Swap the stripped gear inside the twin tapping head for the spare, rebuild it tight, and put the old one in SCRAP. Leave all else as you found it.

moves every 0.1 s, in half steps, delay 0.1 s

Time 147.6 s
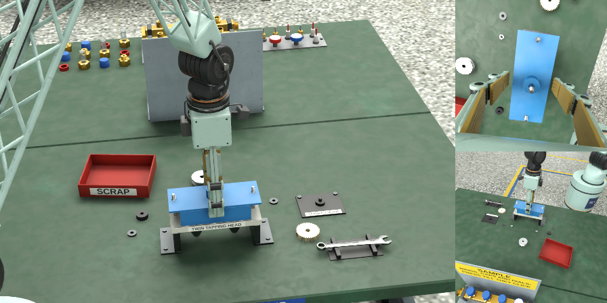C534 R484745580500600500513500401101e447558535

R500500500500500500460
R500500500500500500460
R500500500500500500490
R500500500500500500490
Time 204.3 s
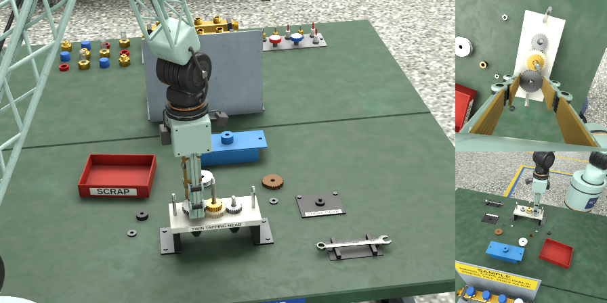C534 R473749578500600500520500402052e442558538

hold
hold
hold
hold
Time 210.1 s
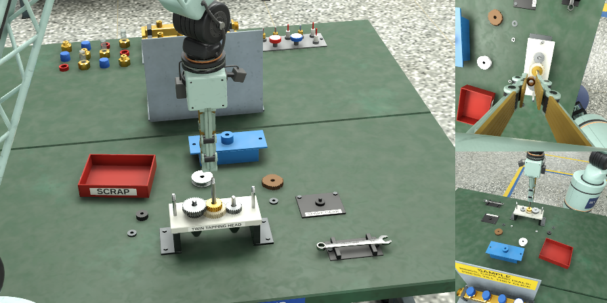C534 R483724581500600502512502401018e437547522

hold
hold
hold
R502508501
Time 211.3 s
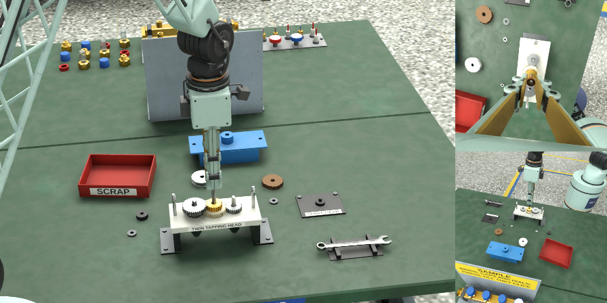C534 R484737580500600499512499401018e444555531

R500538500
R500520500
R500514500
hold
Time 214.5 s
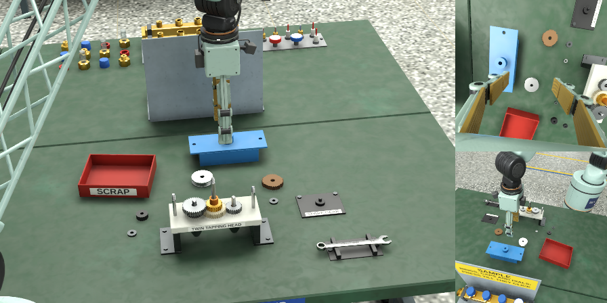C534 R490739645499600497511497401104e445584568

R506542590
R506532569
R503524548507498498500
R502514524
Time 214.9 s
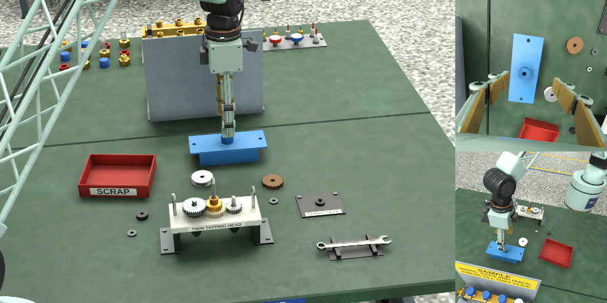C534 R491747662500600498512498401104e446597578

hold
R502500501
hold
R500504500
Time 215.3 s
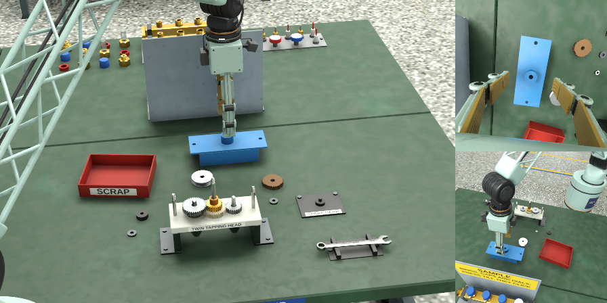C534 R491748664500600500512500401104e446597578

R500518500500502500500
R500538500
R499560502
R500568500
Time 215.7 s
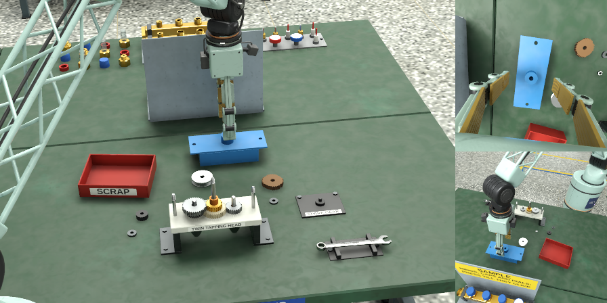C534 R491754664500600500511500401104e447601581

R500558500
R500540500
R500518500
hold
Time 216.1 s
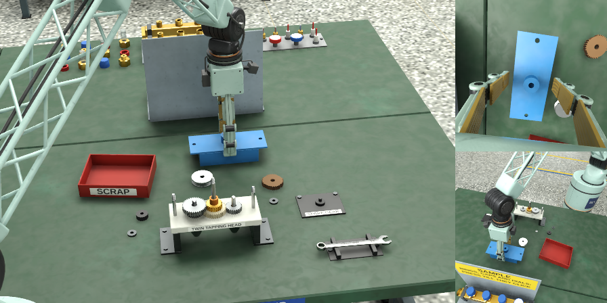C534 R491765665500600500511500401104e449606583

hold
hold
R500500500500500500460
R500500500500500500460
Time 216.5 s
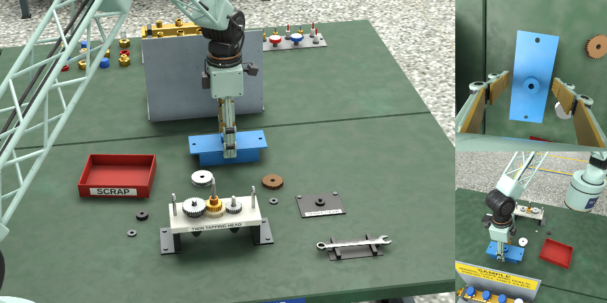C534 R491765664500600500511500401104e449606583

R500500500500500500460
R500500500500500500460
R500500500500500500460
R500500500500500500490
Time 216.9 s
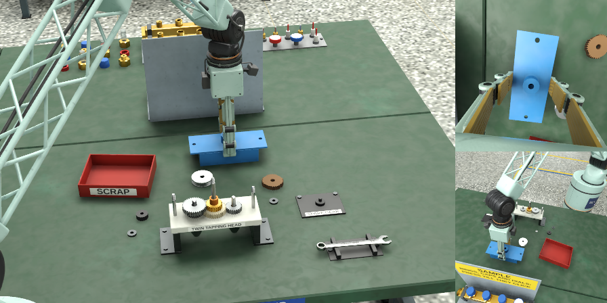C534 R491765664500600500511500401083e449606583

R500498500500500500490
R499488502500500500490
R501474498
R499454480
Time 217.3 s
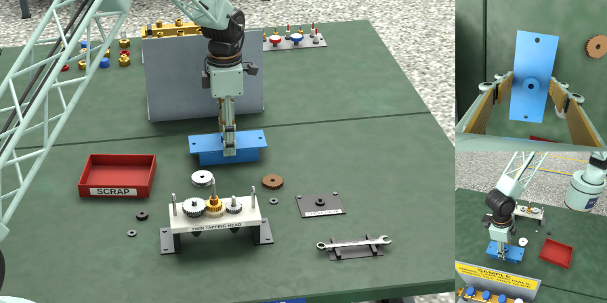C534 R491763664500600500511500401083e448605583

R498436461
R495430440
R494432427
R491438417
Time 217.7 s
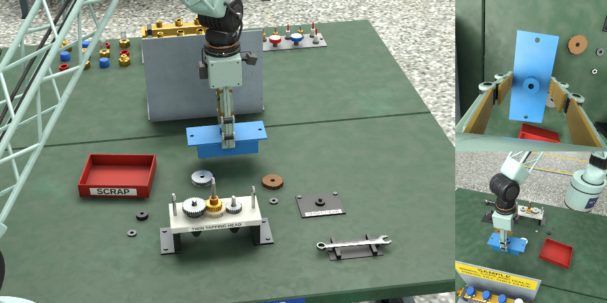C534 R490750653501600502512502401083e446589572

R492440414
R492444414
R492446414
R491448411
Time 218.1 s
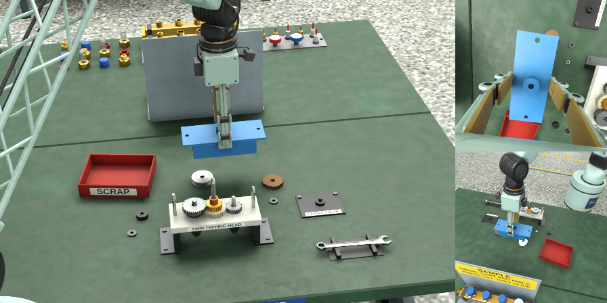C534 R488738634501600502511502401083e443573558

R494448410
R494450410
R492452409
R492454409
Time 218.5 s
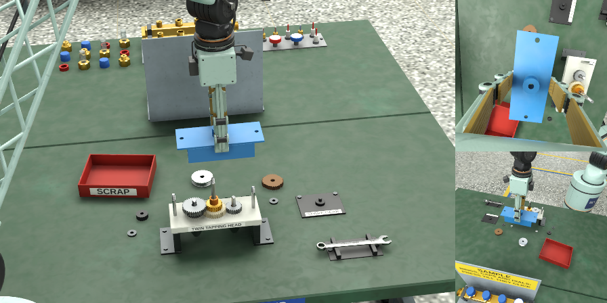C534 R487728614501600502512502401083e440560543

R492456409
R492458407
R493462405
R492468407
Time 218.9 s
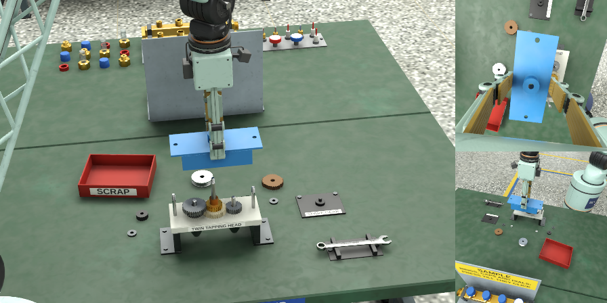C534 R485719594501600502512502401083e436549527

R493476416
R496492437
R498506461
R498508482
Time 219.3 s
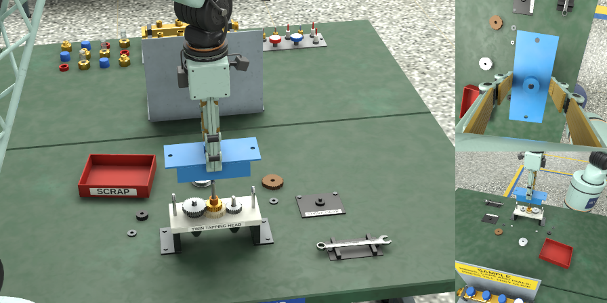C534 R484717580500600501511501401083e434545519

hold
hold
hold
R502506501
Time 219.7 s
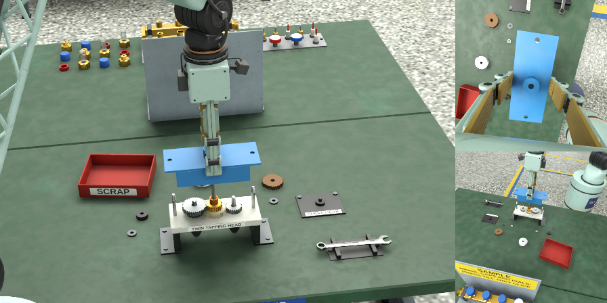C534 R484718580500600500511500401083e434545519

R502514501
R502518501500498500500
R500516500
R500522500
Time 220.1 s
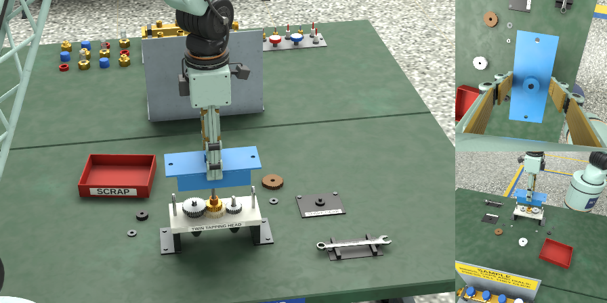C534 R484722580500600500512500401083e436547522

R500532500
R500548500
R500560500
R500566500
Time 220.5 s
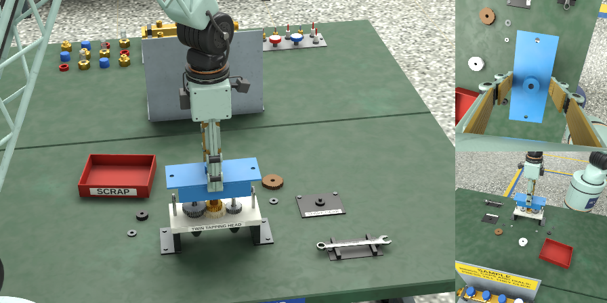C534 R484733580500600500512500401083e441552528

R499562497
R500550500
R500532500
R500516500
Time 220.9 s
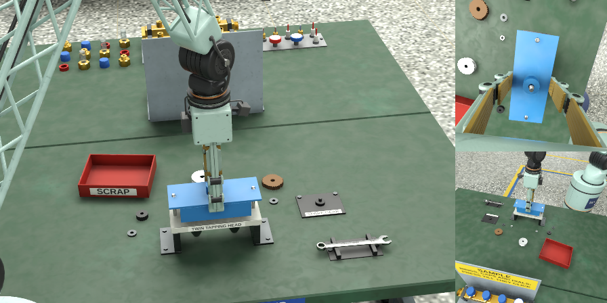C534 R484744580500600500512500401083e447558534

R500508500
R500502500
hold
hold
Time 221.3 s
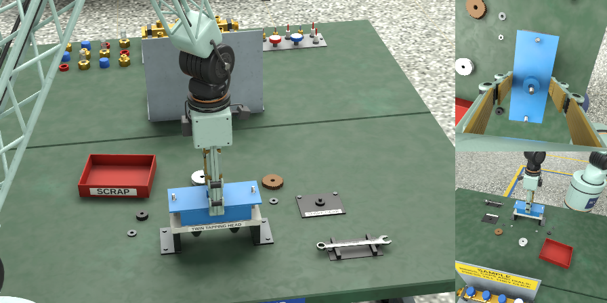C534 R484746580500600499512499401083e447559535

R500502500502500501521
hold
hold
hold
hold
